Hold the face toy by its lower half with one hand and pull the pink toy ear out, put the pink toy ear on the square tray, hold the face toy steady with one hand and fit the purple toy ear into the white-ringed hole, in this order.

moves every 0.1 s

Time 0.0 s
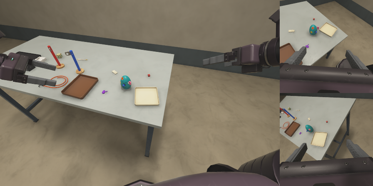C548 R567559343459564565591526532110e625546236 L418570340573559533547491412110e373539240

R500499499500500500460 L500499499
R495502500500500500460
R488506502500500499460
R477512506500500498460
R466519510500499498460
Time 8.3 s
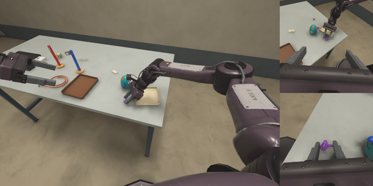C548 R477639364438577487480500598035e573559321 L418570339573559533547491412110e373539239

R504505498500496500500
R502505499500499500515
hold
hold
hold
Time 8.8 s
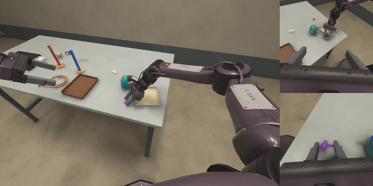C548 R478641363438577486478500597047e572559321 L418570339573559533547491412110e373539239

hold
hold
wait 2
R501495499 L506505503501499500490
R501489500500501499476 L512512509501498499500
R502484502500506499500 L519521516502496499500
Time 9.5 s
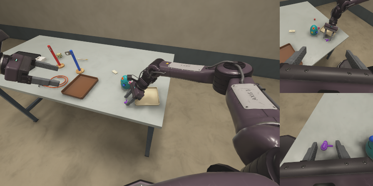C548 R478639364438577486478500598050e572558321 L420572342573559534548491413110e373541240

R504483505500510499500 L525528523503494499500
R506485507500513499500e510494498 L529532527504493498500
R506487509499516498500 L530534528504493498500
R507489509499517498500 L530535528504493498500
R507490509499517498500 L530534528504493498500
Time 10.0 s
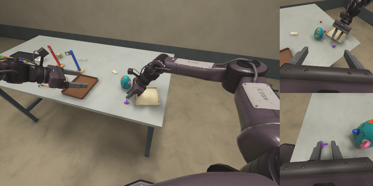C548 R481631368439579502505501600026e579556319 L435591356570554546558494419100e376552247

R507489509500518498500 L530534528504493498500
R506489509500517498500 L529534528505493499500
R506489511499517498500 L529534527504493499500
R505489512499517498500 L529534527504493498500
R505489513500517498500 L529535528504493498500
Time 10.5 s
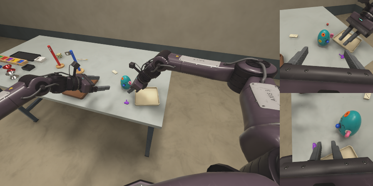C548 R484626374445581518535502594026e582555318 L450608371566549557566497425100e384564259

R505489513500517498500 L529535527504493499500
R505489513499517498500 L528533526504493499500
R505489513499517498500 L526531525504493498500
R505490512500517498500 L520524519503494499500
R505491511500515497500 L513515511502496500500
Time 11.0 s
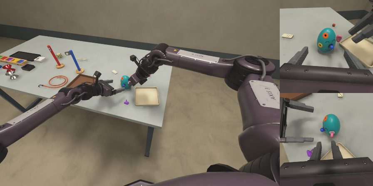C548 R487620382458584535566501575026e579553319 L466627386560543568575499434100e399577269

R503492508500511498500 L505506504
R501494504500507499500
R501497501
R500499500500501500500
hold
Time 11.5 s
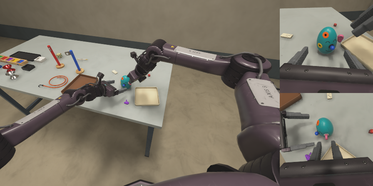C548 R488618385464585540575500567026e577552320 L467629388558542569577500436100e401578270

hold
hold
R500499498 L500499499
R500500499 L502500501
R499502500 L505502505
R497506501 L510505510
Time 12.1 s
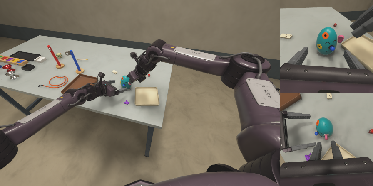C548 R488619385464585540575500567026e577552320 L469630389558542569577500436100e402578272

R496509503 L515509515
R495511505 L517511518
R495511505 L516510518
R495511503 L513508514
R496510503 L509505508
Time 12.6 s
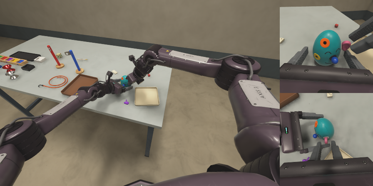C548 R485625388464585539574500567026e572554321 L477636399559542569576500435100e418580279

R496508502 L504502503
R497505501
R498502500
L500498498
hold
L501498498500500499460
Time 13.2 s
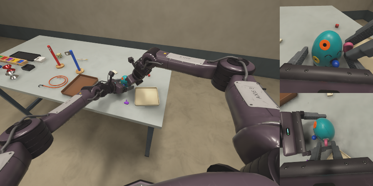C548 R484628389464585540575500567026e571556321 L478637400558542569576500436100e421580281

R499499499 L500498498500500499460
L500498498501500500460
hold
L499499498500500500500
R501500498500500499500 L497499499500500500465
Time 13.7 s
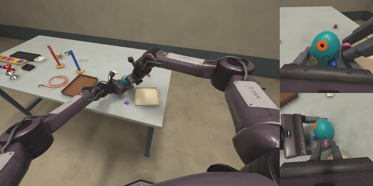C548 R483628390464584540575500567026e570556322 L479636400559541569576500435078e422580281

R501500497
hold
hold
R500500498500500500474
hold
hold
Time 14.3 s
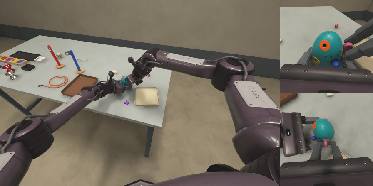C548 R484628390464585540575500566022e570556322 L478636400559541569576500435070e422580281

hold
hold
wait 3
L500499497500500500500
R499498499
R498497499
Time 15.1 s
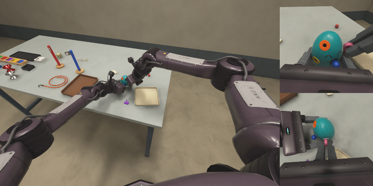C548 R484628389465585539575500567007e570556321 L478636400559541570576500435070e422580281

hold
hold
R498498499
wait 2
R500497498
R501497496
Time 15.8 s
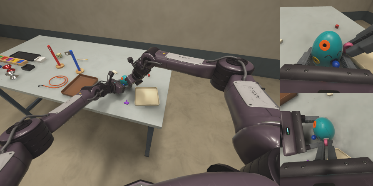C548 R484628389465585539575500566007e570556322 L478636400559541569576500435070e422580281

R503496494
R504496492
R505495490
R506495489
R507494489
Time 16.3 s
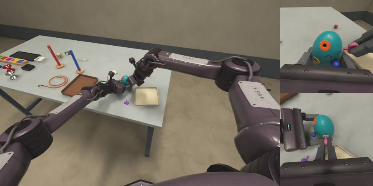C548 R486627387465585540575500566007e574555320 L479636400560541569576500435070e421580281

R507494490
hold
hold
hold
R500500498
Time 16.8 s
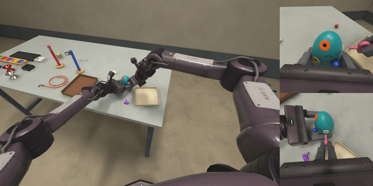C548 R488626384465585540575500567007e577555320 L478637400559541569576500435070e422580281

hold
R505499495500501499500
R510500492499503499500
R519502489497507498500
R529506486495510497500e510496496
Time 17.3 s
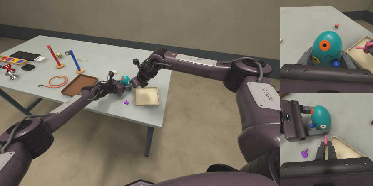C548 R493626381468586540578500562007e580555318 L478636400559541569576500435070e422580281

R533509485495512496500e513498495
R534512486495513496500e510502495
R527515488495511497500
R519516491496508498500
R509517494498504498500
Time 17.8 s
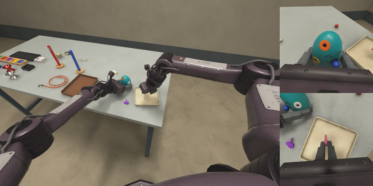C548 R509634375481591537589500545007e586555315 L478636400559542569576500435070e421580281

R502515497
R500510499500501500500
R500506499500500500520
R499502499
R499500499
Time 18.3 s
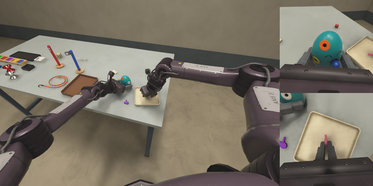C548 R510639375482592536590500544007e586557315 L478636400559542569576500435070e421580281

hold
hold
hold
hold
hold
R500493499
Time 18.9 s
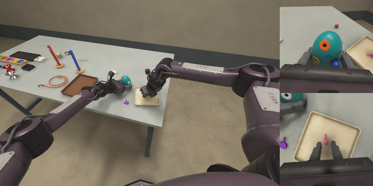C548 R510639375482592536590500544027e586557315 L478636400559542569576500435070e421580281

R499488498501501500517
R495482496502502501500
R491480493504503501500
R483483488508506502500
R476488484511509503500
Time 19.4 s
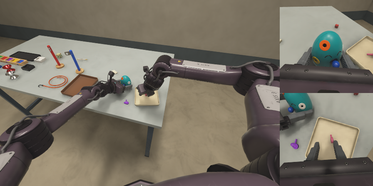C548 R504631371483587546593499537044e586556315 L478636400559541569576500435070e421580281

R472493482512510503500
R470496482513510503500
R469501483514511503500
R468505486514511503500
R467507487513510504500
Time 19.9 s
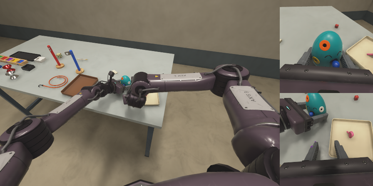C548 R487631363490571569599498517044e571561321 L478636400559542569576500435070e422580281

R470507489513509503500
R478505491510507502500e461515502
R485503494506505502500
R493501497
hold
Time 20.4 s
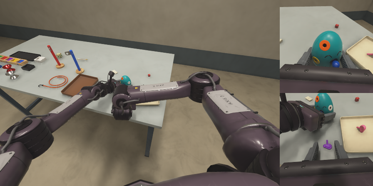C548 R478634360494562578600500507044e554569322 L478636400559541569576500435070e422580281

R501498498
hold
hold
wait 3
R501499498
hold
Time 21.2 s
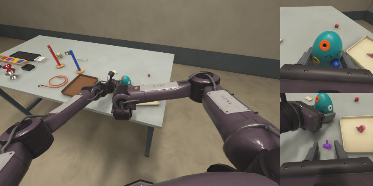C548 R479633360494562578600500507044e554569322 L478636400559541569576500435070e422580281

hold
hold
R500502500
R500505502501500500500
R500508505
R499512506500499500500
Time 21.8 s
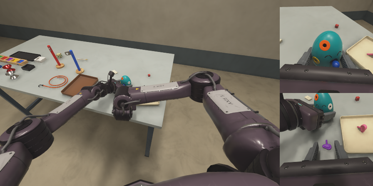C548 R479636362494561579600500507044e554569322 L478636400559541569576500435070e422580281

R499512505
R500510502
R500506499
R500503498
R500501499
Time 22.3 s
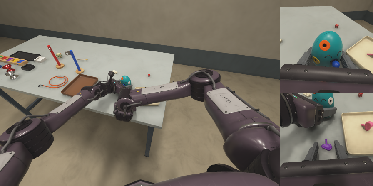C548 R478641363494561579600500508044e554567322 L478636400559541569576500435070e422580281

hold
hold
R500501499500500500460
R500501499500500500460
R500501499500500500460
hold
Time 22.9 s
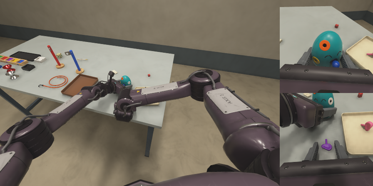C548 R478641364494561579600500508041e554567322 L478636400559541569576500435070e422580281

hold
R500501499499500500466
hold
hold
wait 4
R501496499500499500500
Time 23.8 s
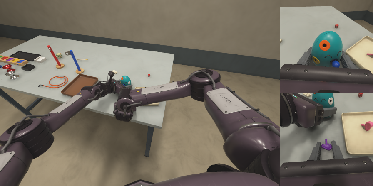C548 R478641364493562579600500509029e554567322 L478636400559541569576500435070e422580281

R502490499499498500500
R506483498497494499500
R510479497496490499500
R514478497495487499500
R516480498494485498500
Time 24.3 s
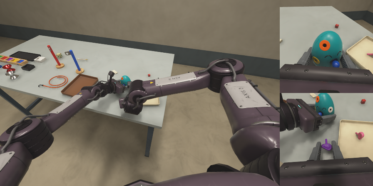C548 R484632363482567572597499525029e566557323 L478636400559541569576500435070e422580281

R514483502493484498500
R511485508493483498500
R508487519494483497500
R506490527494484497500
R504492532495484497500
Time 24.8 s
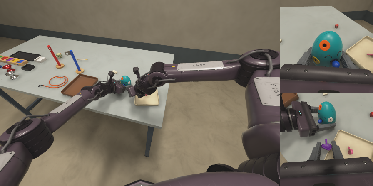C548 R489625373465576555584499554029e582547318 L478636400559542569576500435070e422580281

R502494532495485497500e497492500
R498496528496489498500e489494504
R494498522498493499500e484499507
R493501513
R494501507
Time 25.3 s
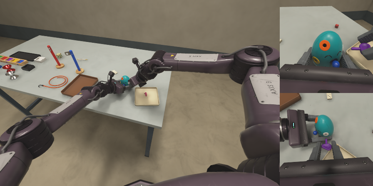C548 R487625385460580545575500566029e578545319 L478637400559541569576500435070e422580281

hold
R499499499
hold
hold
R497500502500499499500
R494501504
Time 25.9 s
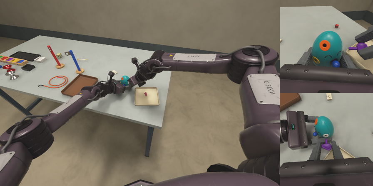C548 R486625387460580545575500567029e576546320 L478637400559542569576500435070e422580281

R495501503
R497500502
R498499501
R497500501
R496500502
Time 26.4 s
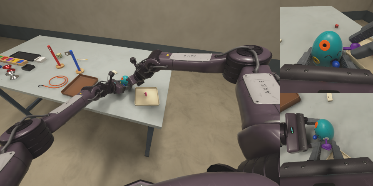C548 R484626389460580545574500567029e574546321 L478637400559542570576500435070e422580281

R496500503
R497501502
hold
hold
R497501502 L501498497
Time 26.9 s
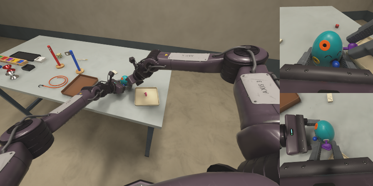C548 R483626390460580545574500567029e573546321 L478637400559542570576500436070e422580281

R495501504 L502498496
R495501504 L502498495
R495502504 L504498494
R496502505 L506498494
R496502505 L506498493
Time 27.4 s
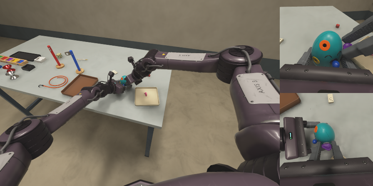C548 R482627391460581544574500567029e570547322 L478637400558542570577500436070e421580281

hold
R498501503
R500500501 L506498495
R502499499 L504498497
R503499498 L502498498
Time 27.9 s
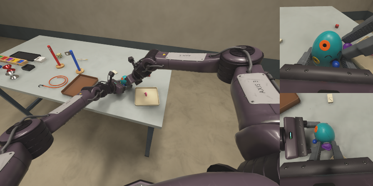C548 R482626391460580544574500567029e571547322 L478637400559541570576500435070e422580281

R503498496
R502498496500500500500
L497499499
R500499497
hold
hold
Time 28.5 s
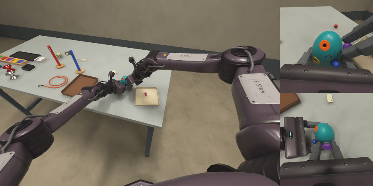C548 R483626391460580545575500567029e571547321 L479636400559541569576500435070e422580281

R500500498
R499500499500500500514 L497500499500499500530
hold
hold
hold
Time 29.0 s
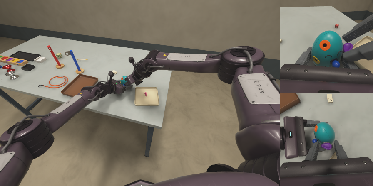C548 R482627391460580545575500567043e571547322 L478637400559541570576500435082e422580281

hold
hold
R500499498
R503497495 L497497495
R506493491 L494494491
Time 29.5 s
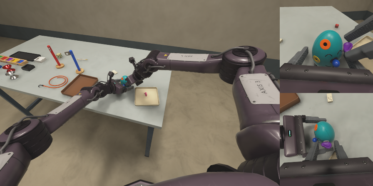C548 R483626390460580545575500567043e572547321 L477636399559541570576500435100e421580280

R512485484 L489490485
R518478477 L484486479
R522471474 L480482475
R521469473 L479479473
R516475479 L478478473
